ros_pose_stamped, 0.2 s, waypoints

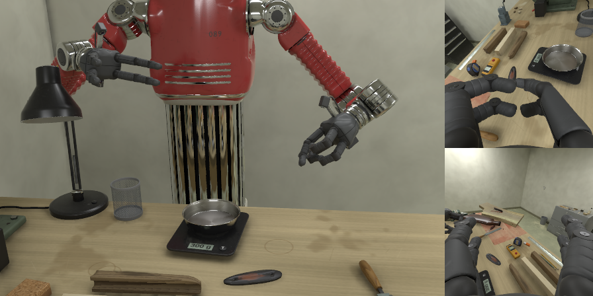R 569 -52 441, 63 78 -7, 77 -61 19, 126, tips 18 -74 147, 18 74 147, -18 74 147, -18 -74 147. L 500 327 223, 48 -71 -51, -88 -40 -26, 0, tips 0 0 147, 18 -11 108, -18 -11 108, -18 11 108. Camera 1542 313 624, -93 -16 -33, -15 99 -3
right_pose: {position: {x: 0.5692, y: -0.0521, z: 0.4408}, orientation: {x: -0.627, y: -0.376, z: -0.640, w: 0.235}}
right_gripper: {position: 0.1261}
right_thumb: {thumb_x: 0.0184, thumb_y: -0.0738, thumb_z: 0.1467}
right_index: {index_x: 0.0184, index_y: 0.0736, index_z: 0.1467}
right_middle: {middle_x: -0.0184, middle_y: 0.0736, middle_z: 0.1467}
right_ring: {ring_x: -0.0184, ring_y: -0.0736, ring_z: 0.1467}
left_pose: {position: {x: 0.5000, y: 0.3265, z: 0.2225}, orientation: {x: 0.694, y: -0.523, z: 0.467, w: 0.161}}
left_gripper: {position: 0.0000}
left_thumb: {thumb_x: 0.0004, thumb_y: 0.0004, thumb_z: 0.1469}
left_index: {index_x: 0.0184, index_y: -0.0115, index_z: 0.1083}
left_middle: {middle_x: -0.0184, middle_y: -0.0109, middle_z: 0.1082}
left_ring: {ring_x: -0.0184, ring_y: 0.0108, ring_z: 0.1081}

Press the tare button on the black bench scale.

right_pose: {position: {x: 0.5692, y: -0.0522, z: 0.4408}, orientation: {x: -0.627, y: -0.377, z: -0.640, w: 0.235}}
left_pose: {position: {x: 0.5186, y: 0.2910, z: 0.2012}, orientation: {x: 0.690, y: -0.577, z: 0.405, w: 0.161}}
left_thumb: {thumb_x: 0.0001, thumb_y: 0.0007, thumb_z: 0.1465}
left_index: {index_x: 0.0184, index_y: -0.0114, index_z: 0.1082}
left_middle: {middle_x: -0.0184, middle_y: -0.0110, middle_z: 0.1081}
left_ring: {ring_x: -0.0184, ring_y: 0.0110, ring_z: 0.1081}
